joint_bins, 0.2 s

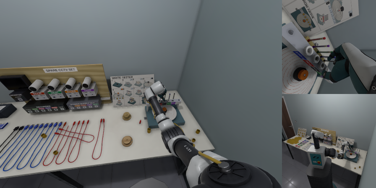R joints 36 19 69 -18 -75 2, 561 -500 183, -22 -47 -85, 94 -35 -5, 21, tips 15 21 125, 15 72 125, 7 44 74, -10 40 66, -21 39 59. Torso joints 423. Base. Camera 72 -43 738, 70 -35 -62, -45 -89 0

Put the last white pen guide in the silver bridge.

124 143 143 170 122 106 57 128 128 128 128 128 128 128 128 128 128 128 128 128 128 128 128 128 128 128
